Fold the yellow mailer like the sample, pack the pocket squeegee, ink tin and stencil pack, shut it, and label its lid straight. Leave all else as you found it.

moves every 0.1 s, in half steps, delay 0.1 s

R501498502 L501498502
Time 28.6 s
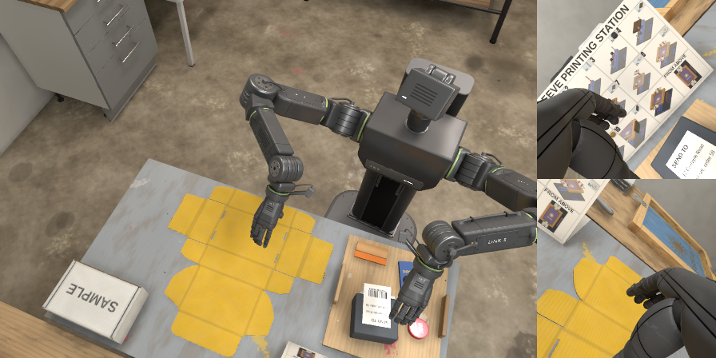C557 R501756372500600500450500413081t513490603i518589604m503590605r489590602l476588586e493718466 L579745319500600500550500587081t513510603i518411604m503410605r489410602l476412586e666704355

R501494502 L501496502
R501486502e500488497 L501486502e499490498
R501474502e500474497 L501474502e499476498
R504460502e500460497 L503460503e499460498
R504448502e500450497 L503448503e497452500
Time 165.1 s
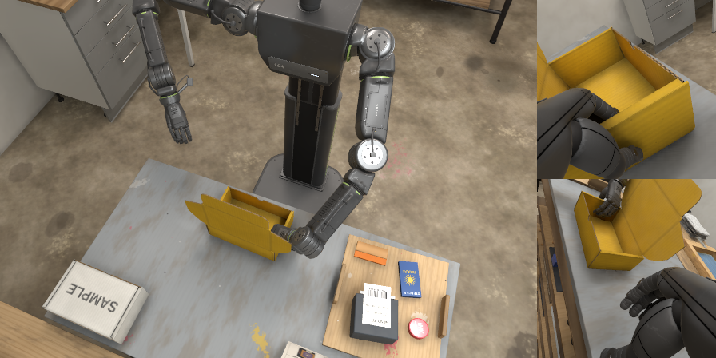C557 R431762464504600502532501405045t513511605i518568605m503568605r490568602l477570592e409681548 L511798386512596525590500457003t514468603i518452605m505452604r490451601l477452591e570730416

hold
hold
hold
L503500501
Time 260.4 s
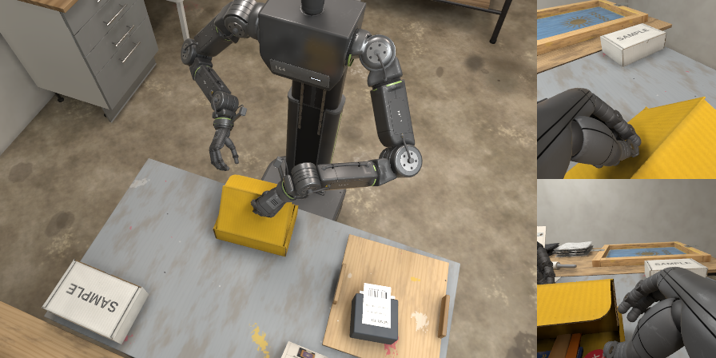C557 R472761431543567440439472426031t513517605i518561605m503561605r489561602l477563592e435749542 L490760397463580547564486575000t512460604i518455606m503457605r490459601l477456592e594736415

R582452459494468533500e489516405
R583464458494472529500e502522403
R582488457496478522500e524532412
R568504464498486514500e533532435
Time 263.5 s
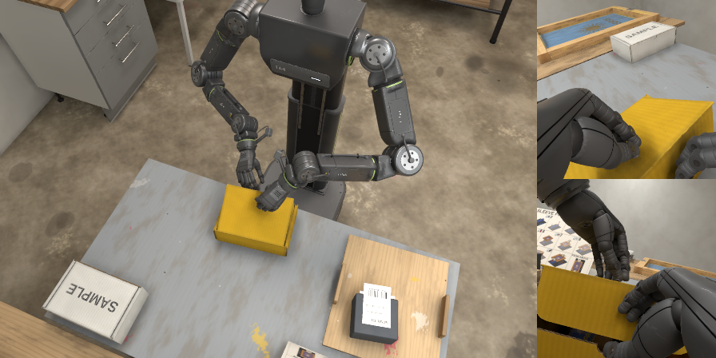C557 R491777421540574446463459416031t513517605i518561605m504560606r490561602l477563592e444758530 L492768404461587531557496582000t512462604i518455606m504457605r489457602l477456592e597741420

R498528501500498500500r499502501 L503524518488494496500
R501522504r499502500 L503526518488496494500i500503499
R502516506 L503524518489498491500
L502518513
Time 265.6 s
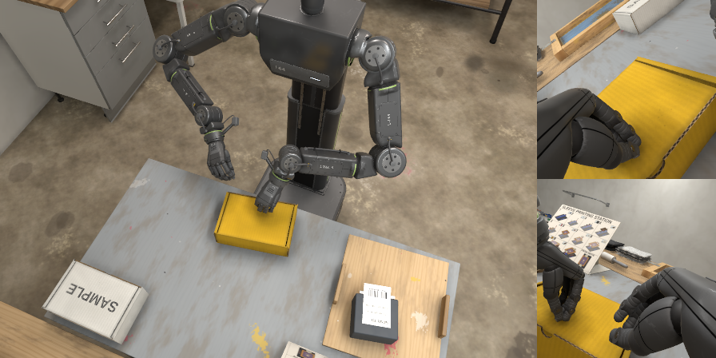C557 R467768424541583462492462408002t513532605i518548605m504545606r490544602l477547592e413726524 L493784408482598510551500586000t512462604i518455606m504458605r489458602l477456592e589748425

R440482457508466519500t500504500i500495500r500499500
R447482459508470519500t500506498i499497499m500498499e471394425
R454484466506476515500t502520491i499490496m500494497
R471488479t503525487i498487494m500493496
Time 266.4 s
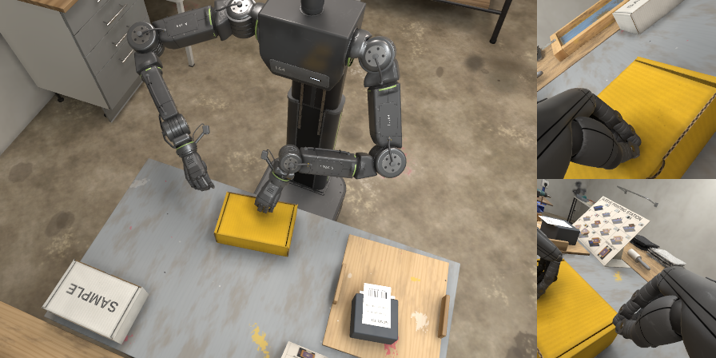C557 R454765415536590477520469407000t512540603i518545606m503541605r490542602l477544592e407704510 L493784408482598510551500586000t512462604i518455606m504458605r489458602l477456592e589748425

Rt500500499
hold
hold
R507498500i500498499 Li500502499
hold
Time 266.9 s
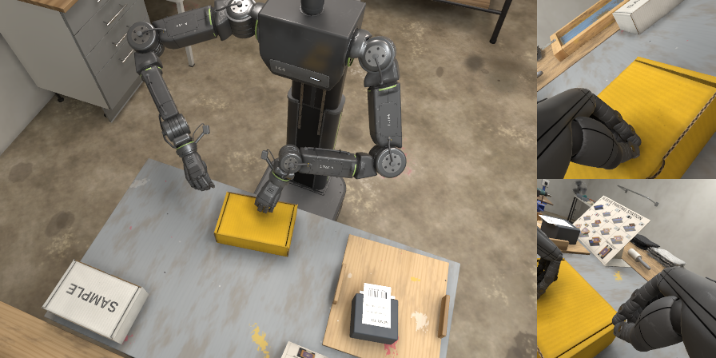C557 R454765415536591478520469407000t512538603i518545606m503541605r490542602l477544592e407704510 L493784408482598510551500586000t512462604i518455606m504458605r489458602l477456592e589748425

hold
hold
L504482502e500490490
L510462503e504484485
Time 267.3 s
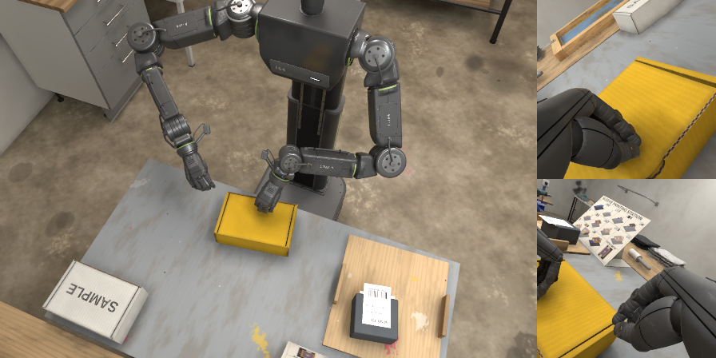C557 R454765415536591478520469407000t512538603i518545605m503541605r490542602l477544592e407705509 L493784408482598510551500586000t512462604i519455606m504457605r489458602l477456592e589748424

L533446501e527476483
L560442499
L586444498
L599446498
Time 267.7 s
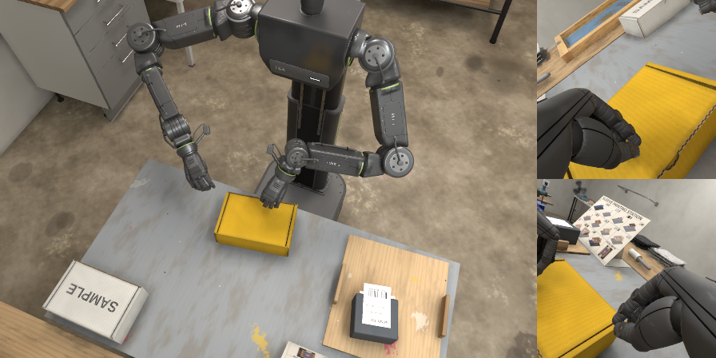C557 R454765415536590478520469407000t512538603i518545605m503541605r490542602l477544592e407705510 L501775408482598510551501586000t512462604i519455606m504457605r489458602l477456592e597744422

L605448499
L599450498
L570464499i499503499
Ri500497500 L537480501
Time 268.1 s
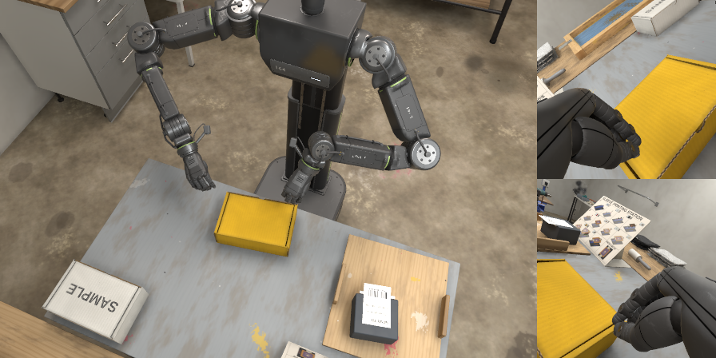C557 R455765415536591478520469407000t512538603i518545605m503541605r490542602l477544592e407705509 L517767407482598510551501586000t512462604i518455606m504457605r489458602l477456592e612736423

hold
Li500503499
Ri499497499
hold
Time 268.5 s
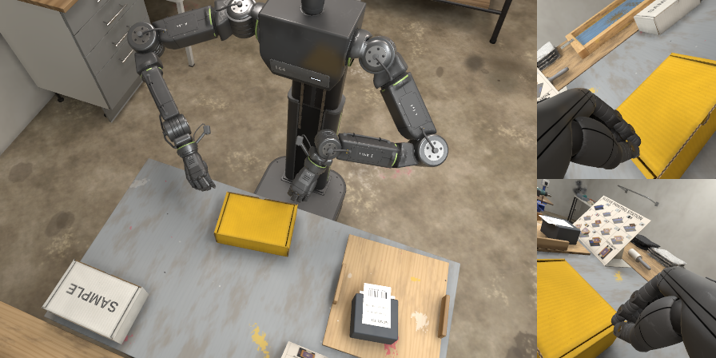C557 R454765415536591478520469407000t512538603i518545606m503541605r490542602l477544592e407705509 L518766407482598511551500586000t512462604i519455606m504457605r489458602l477456592e614735423

Lt501499499i500501500m500502499
Lt500510502i500489503m500506493r501503497l500501500
Lt500522503i499474503m501511478r503512486l504507494
Lt498538502i497463499m502508465r503513468l508515479
Lt499540498i497469496m501501468r502506461l506512465
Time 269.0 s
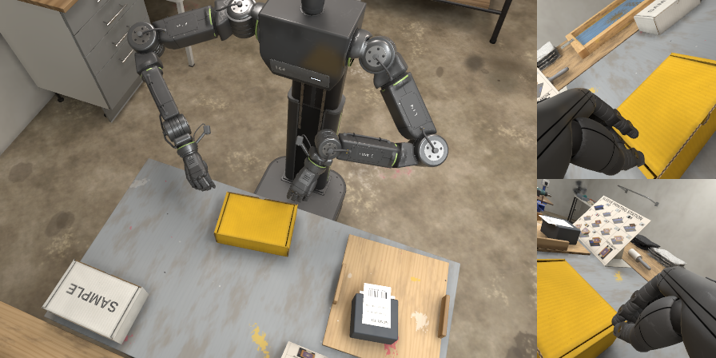C557 R455765415536591478520469407000t512538603i518545606m503541605r490542602l477544592e407705509 L518766407482598511551500586011t512476606i518437609m505467590r491466593l480461588e614735423

Lt500529496i496480495r500496471l501504469
Li497490497r499495486l498496480
Ri500498499 Li497495498m500499497l499497492
Lm500499497
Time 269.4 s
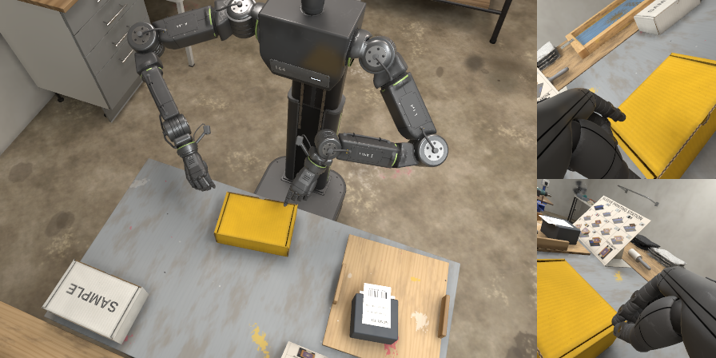C557 R454765415536591478520469407000t512538603i518545606m503541605r490542602l477544592e407705509 L518766407482598511551500586059t512510603i513413605m505465564r492467556l482467552e614735423

Lt501499500i499501500m500499498r500500499l500500498
L516500491495492503500t501493501i500507501l500500499
L531498475488480511500t501488502i500512501
L548498464483470514500t500485501i500510500
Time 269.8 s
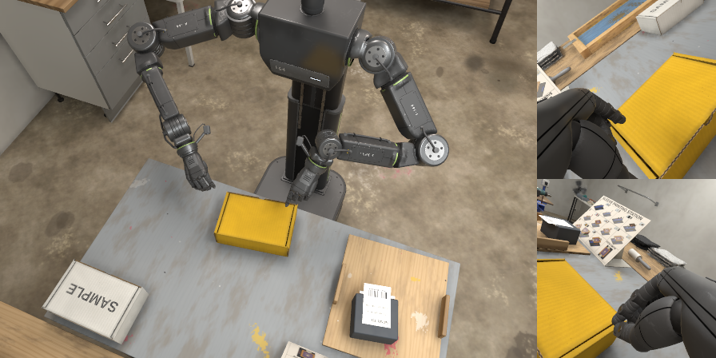C557 R454765415536591478520469407000t512538603i518545606m503541605r490542602l477544592e407705509 L520766405479598507548504588050t513504604i513421607m505464562r492467556l482467550e616734425

L555498456480464517500t500487500e551484527
L556496455478464518500t500490500i500506499
L555496453476464517500t500489500i500509500
L557498452474464516500t500490500i500510500
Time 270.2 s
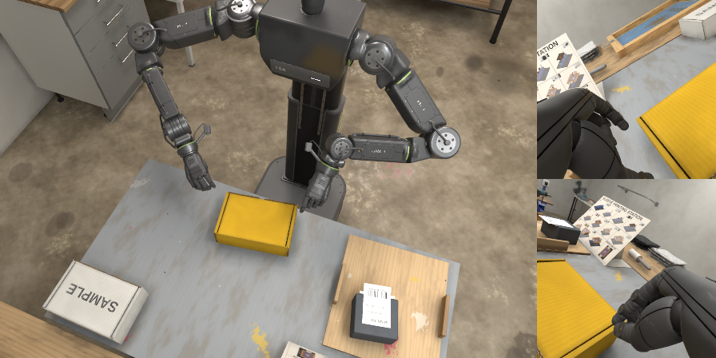C557 R455765415536591478520469407000t512538603i518545606m503541605r490542602l477544592e407705509 L529765397470595490527518594030t513490605i513431606m505464562r492467556l482467550e625732430

L559498451473464514500t500494499i500506499
Rt500503500 L560498450472464512500t500503500i500502500
L560498450472466512500t500499500i500502500
L561498447470468509500t500489498i501512498m500500499r500500499l500500499
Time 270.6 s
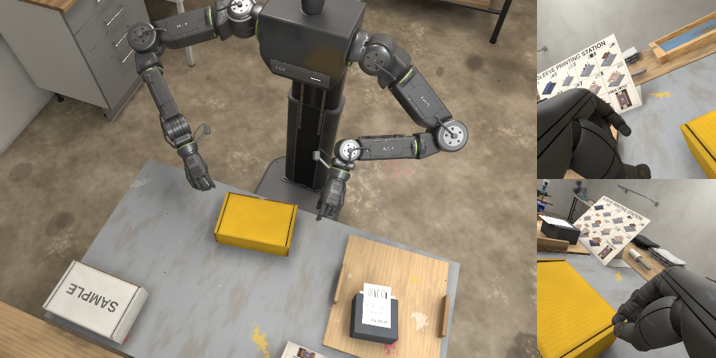C557 R455765415536591478520469407000t512538604i518545606m503541605r490542602l477544592e407705509 L538765388467590472508533594023t513486604i513437605m505464562r492467556l482467550e629731434

L562498446469468508500t500499500i500501500m500499500r499500500l500500499
L562498446466468504500t500499500i500499500l501500500e509502513
Rt500502499 L563498443463470504500t500503501m500500501l500500501
L563498443464472501500
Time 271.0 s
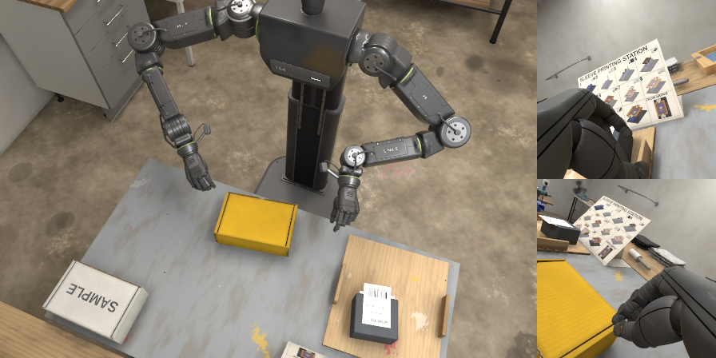C557 R455765415536591478520469407000t512538604i518545606m503542605r490542602l477544592e407705509 L550764377471580447487552585019t513482604i513439605m505463562r491467555l482467550e632730438

L564498442462472498500
L564498442462474495500r501500500e492530523
L565498439461476491500e488544531
L566502438462478488500e481552536
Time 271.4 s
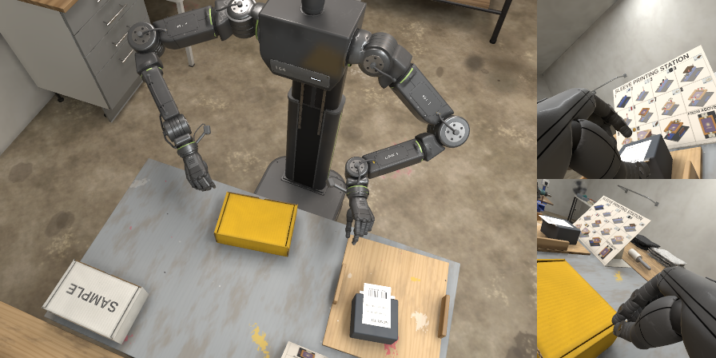C557 R455765415536591478520469407000t512538604i518545606m503542605r490542602l477544592e407705509 L559764367480568429478567571019t513482605i513439605m505464563r492467556l482467550e632732440

L568508437463478482500e475552530
L562532442468480476500e468546518
L553560450474484470500
L535588466481492467500
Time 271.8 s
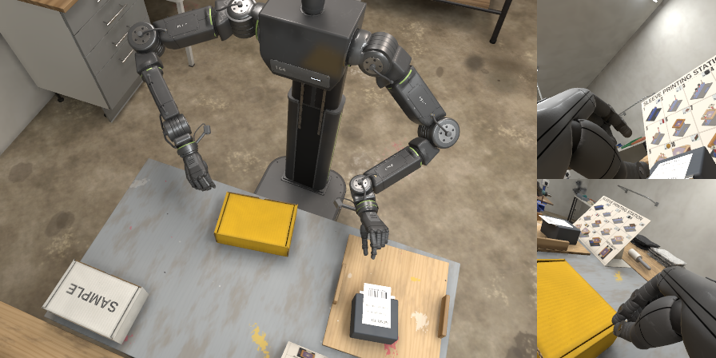C557 R455765415536591478520469407000t512538604i518545606m503542605r490542602l477544592e407705509 L572768355499552414480584551019t513482605i513439605m505464563r492467556l482467550e628742445

L517608483489500464500
L507588495494502470500
L501552502
hold
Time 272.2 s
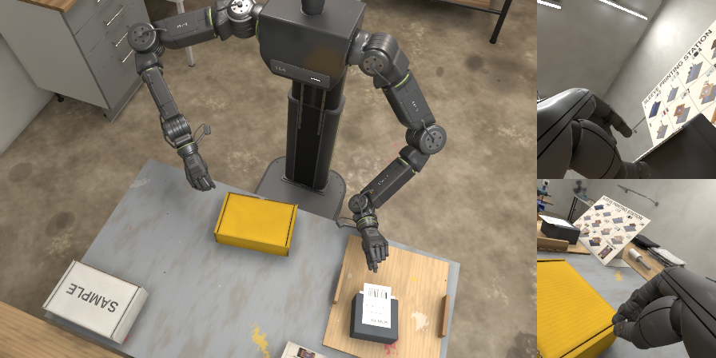C557 R455765415536591478520469407000t512538604i518545606m503542605r490542602l477544592e407705509 L574783352507546412495589546019t513482605i513439605m505464563r492467556l482467550e621748445

L500504503
hold
hold
L504498485
L504498468
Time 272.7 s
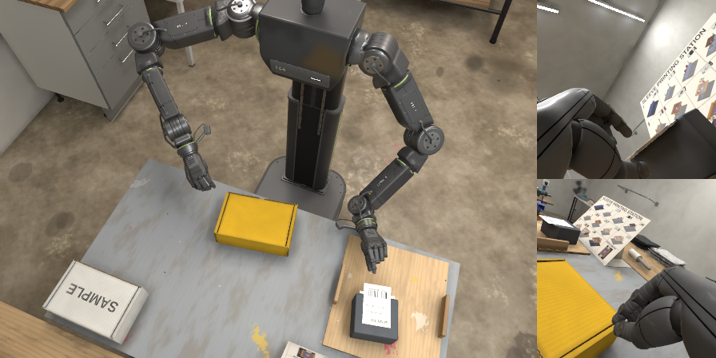C557 R455765415536591478520469407000t512538604i518545606m503542605r490542602l477544592e407705509 L574784352508546412496589546019t513482605i513439605m505464563r492467556l482467550e620748445

L505498455
Rt500502499 L505498452
L505498452
L505498455
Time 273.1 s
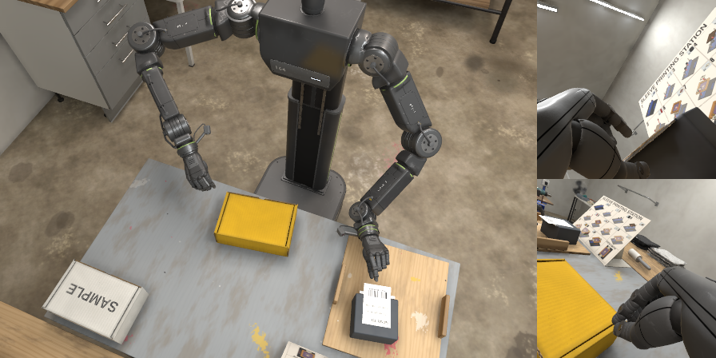C557 R455765415536591478520469407000t512538603i518545606m503542605r490542602l477544592e407705509 L575784344508546412496589546019t513482605i513439605m505464563r492467556l482467550e617749441

L504498470
L502498486
hold
hold
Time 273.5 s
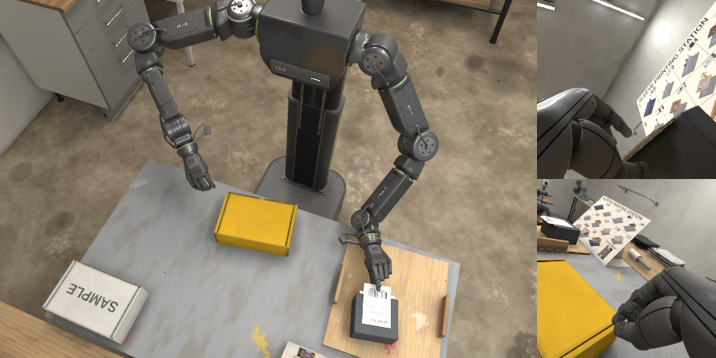C557 R455765415536591478520469407000t512538603i518545606m503542605r490542602l477544592e407705510 L575783339508546412496589546019t513482605i513439605m505464563r492467556l482467550e615749439

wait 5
Lt500494500i500504500
hold
Li500504500
Lt500495500i500504500
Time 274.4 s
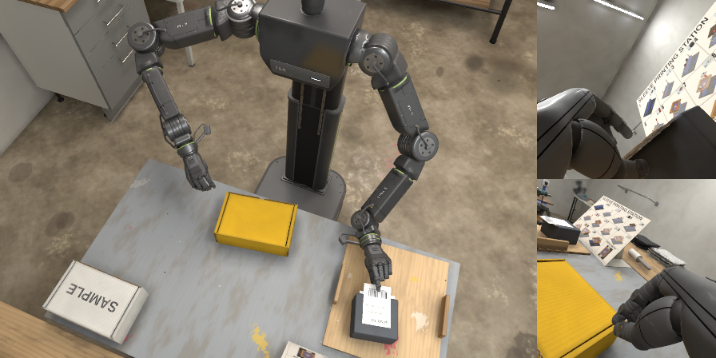C557 R455765415536591478520469407000t512538603i518545606m503542605r490542602l477544592e407705509 L575783339508547412496589546012t513478605i513442605m505464563r492467556l482467550e615749439

Lt500496500i500504500
Lt500495500i500505500
Lt500495500i500505500
Lt500495500i500505500
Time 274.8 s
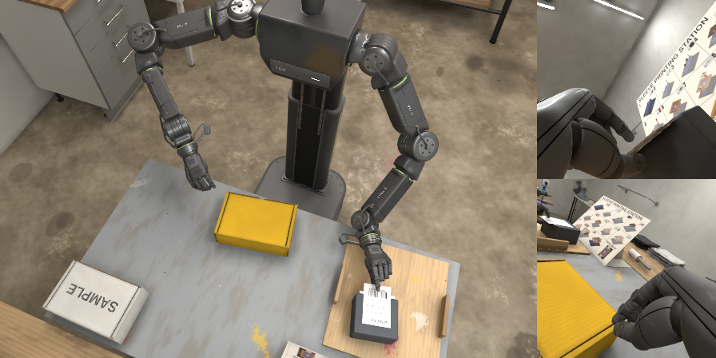C557 R455765415536591478520469407000t512538603i518545606m503542605r490542602l477544592e407705509 L575783339508547412496589546005t513473605i513447605m505464563r492467556l482467550e615749439

Lt500495500i500505500
Lt499495500i500505500
Lt500495500i501505500
Lt500496500i501506500
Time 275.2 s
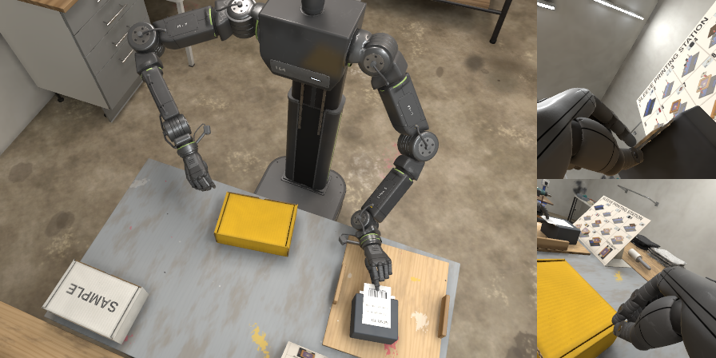C557 R455765415536591478520469407000t512538603i518545606m503542605r490542602l477544592e407705509 L575783339508547412496589546000t513467605i513452606m505464563r492467556l482467550e615749439

Lt501496498i501504498
Lt501489495i502511495m500500498r500500498l500500498
Lt502483492i503516492m500500497l501500498
Lt502483493i503518492r500500497
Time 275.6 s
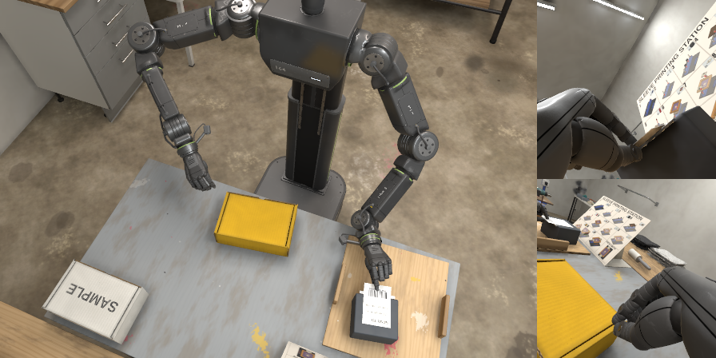C557 R455765415536591478520469407000t512538603i518545606m503542605r490542602l477544592e407705509 L576783339508546412496589546000t513465604i514454605m505464562r492467555l482467549e615749439

Lm500500497l501500498
Lm500500497r500500498
Lr500500498l500500498
Lt501486493m500500497r500500498l500500498
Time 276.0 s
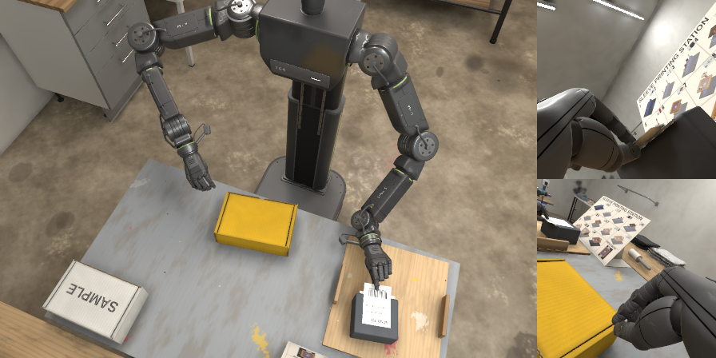C557 R455765415536591478520469407000t512538603i518545606m503542605r490542602l477544592e407705509 L576783339508546412496589546000t513463604i514454605m505463558r492467552l483467547e615749439

Lr500500498
hold
Lm500500498r499500498l500500498
hold
L500492503
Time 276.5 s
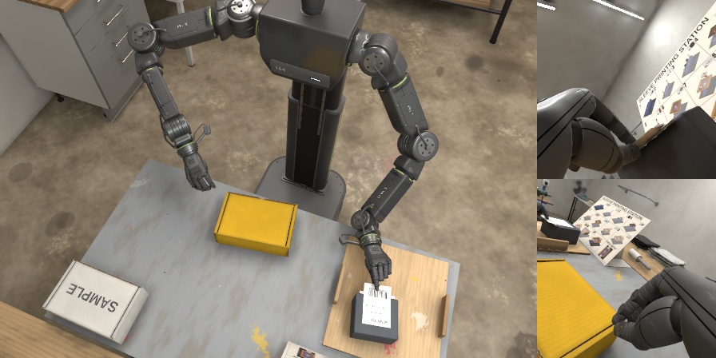C557 R455765415536591478520469407000t512538603i518545606m503542605r490542602l477544592e407705509 L575783339508546412496589546000t513464603i514455605m505463555r492467549l482467544e615749439

L500480500m500499498r500499499l500499499
L498466494
L498452487
L497444482e514478482
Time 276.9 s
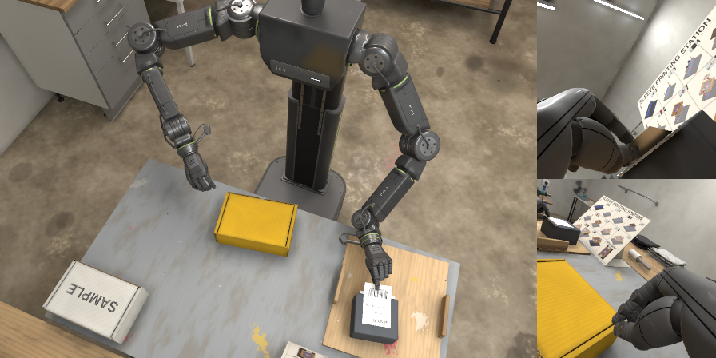C557 R455765415536591478520469407000t512538603i518545606m503542605r490542602l477544592e407705510 L575779338508547412495588547000t512463603i514455605m505462553r492466548l482466543e616747439

L495440479
L495440476t502487495r500499499l500499499
L497438475
L497436475
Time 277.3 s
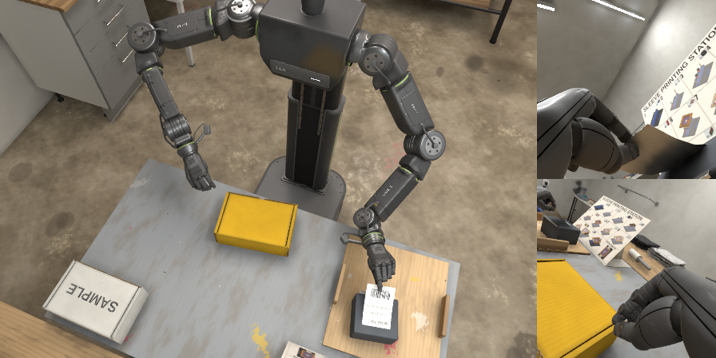C557 R455765415536591478520469407000t512538603i518545606m503542605r490542602l477544592e407705510 L574770334508547412495588546000t512463603i514455605m505462553r492466548l482466543e618744436

L497432475
Rt500503499 L496426473r500499500
L494424475
L497434478
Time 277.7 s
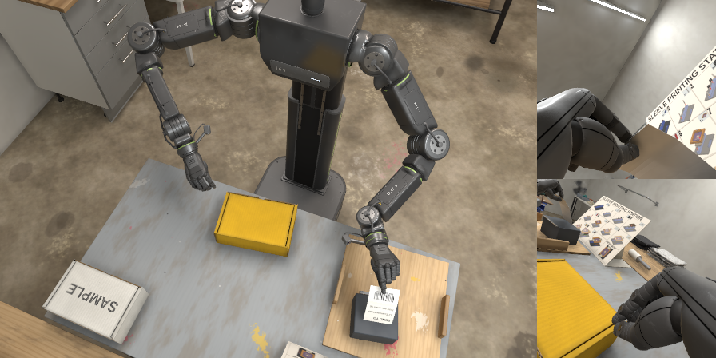C557 R455765415536591478520469407000t512538603i518545606m503542605r490542602l477544592e407705510 L574759329508547412495588546000t512463603i514455605m505462553r492465547l482465543e619741434

L499458488
L499480496
hold
hold
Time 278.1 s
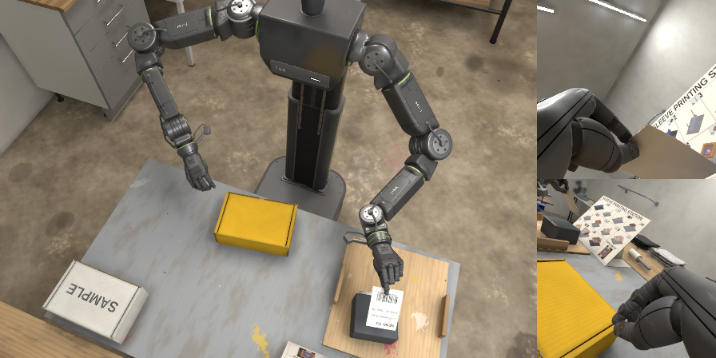C557 R455765415536591478520469407000t513538603i518545606m503542605r490542602l477544592e407705510 L573752327508547412496588546000t512463603i514455605m505462553r492464547l482465543e620739432

hold
R506498498498496501500 L483498517514506495500
R509498496498492504500 L467496533527510490500
R511496492497490507500t500502499 L455494544535516487500e526466491
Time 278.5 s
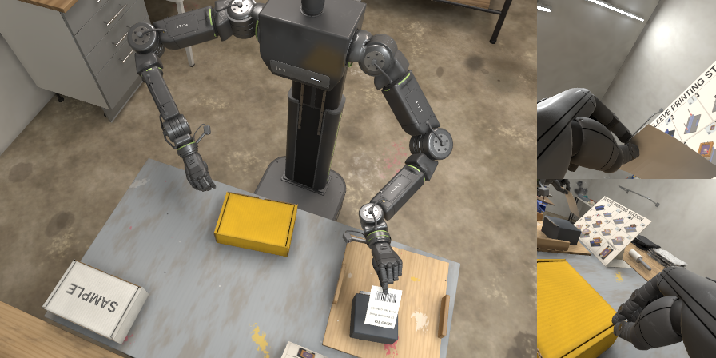C557 R455765414536591478522469408000t513538603i518545606m503542605r490542602l477544592e407704509 L571752329507552415499585552000t512463603i514455605m505462553r492464547l482465543e621738432

R513496491499490508500 L452494546538518485500
R515496490497490507500 L451496545537522483500
R513496491497490507500 L452496544533526481500
R513498491497490507500 L452496544531530481500
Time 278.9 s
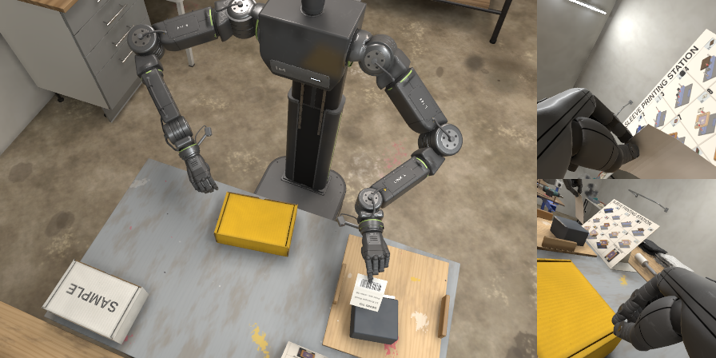C557 R457764412533592479529469409000t513538603i518545606m503542605r490542602l477544592e407704506 L562752337503569427513572568000t512463603i514455605m505462553r492464547l482465543e625731430

R513496491497488507500 L455494544529532482500
R513496491499488508500 L457496543526532481500
R513496491499488508500 L457496543524534483500
R513496491496490508500 L456496541522536482500t503487495i503517492
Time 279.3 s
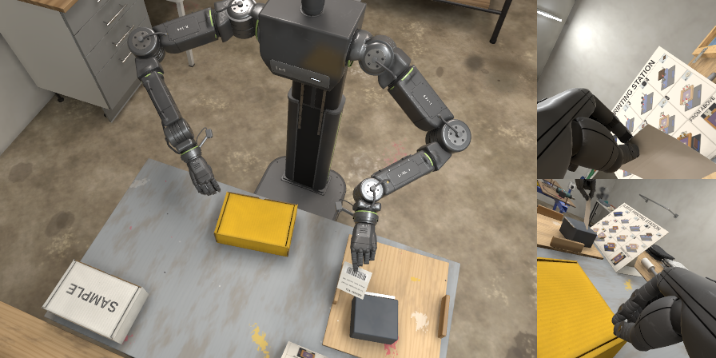C557 R459764410530593480536469412000t513538603i518545606m503542605r490542602l477544592e408705503 L554752344499579439534558574000t512463603i514455605m505462553r492464547l482465543e628725428

R513498491496490508500 L458496542520538483500
R514498492497490507500 L458496542517540486500
R514496492497490507500 L460496541515542487500
R513496491497490507500 L458498542514542488500
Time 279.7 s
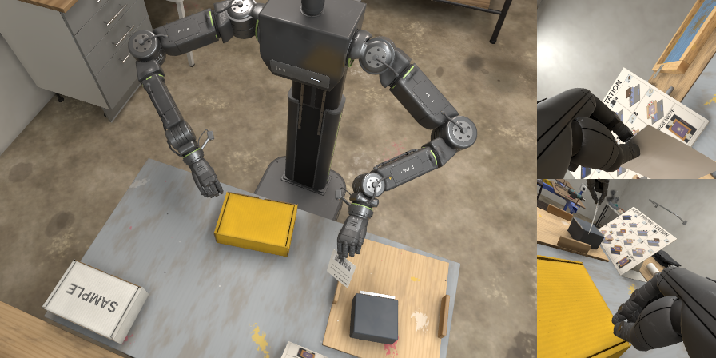C557 R461764409528594480542469415000t513538603i518545606m503542605r490542602l477544592e409705501 L548752350495585447553547570000t513462604i515455605m505462553r492464547l482465543e629721426

R513496491497488507500 L457498540513542491500
R513498491499488508500 L457498540510544493500
R513498491499488508500 L457498540508544494500
R513498491496490508500i499497499 L460498541506546498500
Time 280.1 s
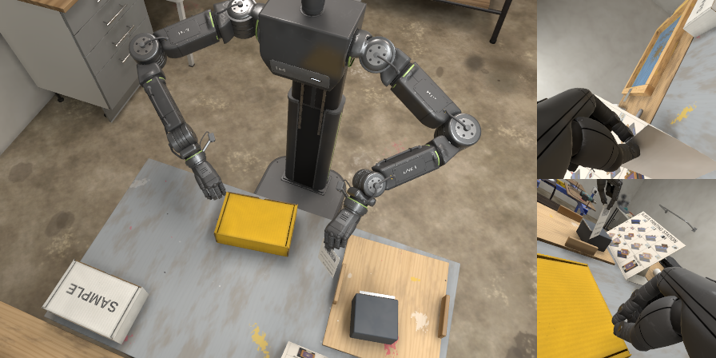C557 R463764406525595481550471419000t513538603i518545606m503542605r490542602l477544592e410705497 L539752358487589456574538555000t513462604i515455605m505462553r492464547l482465543e629716424

R513498491497490507500 L460498541506546501500
R513498491497490507500 L460498541504546502500
R511500492497490507500i500497499 L458498542503546505500
R511502492496488508500 L457500543503544510500e490476483
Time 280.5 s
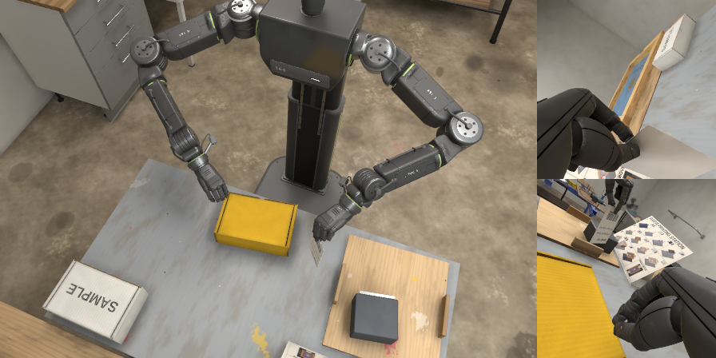C557 R465764404522596481556472422000t512538603i518545606m503542605r490542602l477544592e411706494 L532752365475590464586537534000t513462604i515455605m505462553r492464547l482465543e629712422

R513502491496488508500 L457502543502544513500
R513504491497490507500 L457504543502542516500t503487495
R513510491499490508500 L457508543502540520500
R511520495499492506500 L457514543503538525500
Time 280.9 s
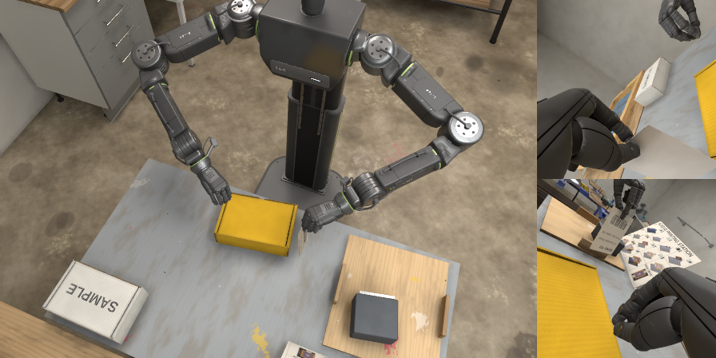C557 R467765402519596481562473427000t512538603i518545606m503542605r490542602l477544592e412707491 L524753372460587473589544512000t513462604i515455605m505462553r492464547l482465543e627710419

R508526497499494506500e510510483 L455518544504534529500
R504532499e510514486 L454522545504532534500
R501532502e507514493 L454528545505528538500
R500522503e505514497 L456534546505522541500
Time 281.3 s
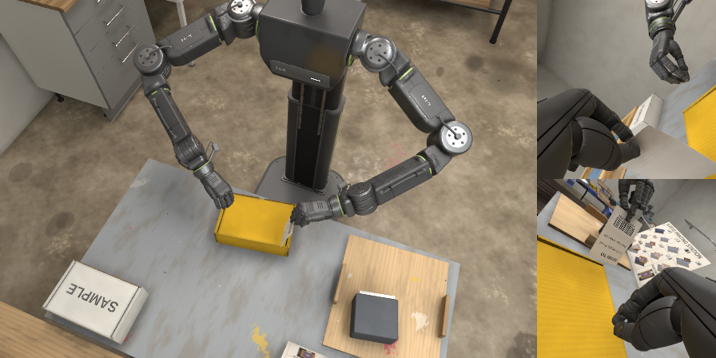C557 R468770402517597481565474428000t512538603i518545606m503542605r490542602l477544592e414709489 L515757380441579485580559497000t513462604i515455605m505462553r492464547l482465543e622724422

Re503508498 L456536546506516543500
L455538547507510544500e442620563
R501500502 L453540548508504546500e429626580
L451544552508498546500t504487494e419622594
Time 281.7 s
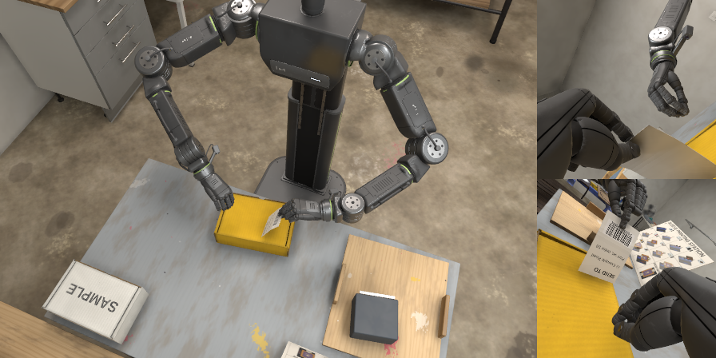C557 R468771402517597481565474428000t512538603i518545606m503542605r490542602l477544592e414710489 L507763387422562493562578494000t513462604i515455605m505462553r492464547l482465543e613744432

L453544551507494541500e419604594
L465530537505492528500e440566567
L482516520503494515500e465532534
hold
